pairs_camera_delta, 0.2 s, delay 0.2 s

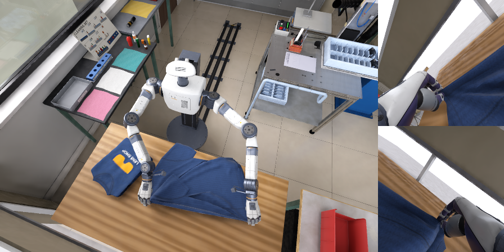R -247 472 1197, 1 83 56, -11 56 -82, 0, tips 8 53 118, 18 57 125, 3 63 127, -12 54 122, -28 55 109. L 362 563 1143, 13 83 55, 12 -56 82, 0, tips 15 -51 120, 18 -61 126, 4 -56 124, -12 -52 122, -28 -54 109. Base. Camera 1333, -1 -48 -88

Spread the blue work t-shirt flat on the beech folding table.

R: position x=-8 y=+24 z=-4 rotation rx=-3.1 ry=-0.5 rz=-0.6 thumb thumb_x=+11 thumb_y=+23 thumb_z=-14 index index_x=+2 index_y=-20 index_z=-9 middle middle_x=+2 middle_y=-16 middle_z=-7 ring ring_x=+0 ring_y=-1 ring_z=+0 little little_x=+0 little_y=+0 little_z=+0 | L: position x=-8 y=+26 z=-5 rotation rx=-2.9 ry=-0.3 rz=-1.1 thumb thumb_x=+5 thumb_y=-24 thumb_z=-15 index index_x=+2 index_y=+26 index_z=-11 middle middle_x=+1 middle_y=+9 middle_z=-4 little little_x=+0 little_y=+0 little_z=+0
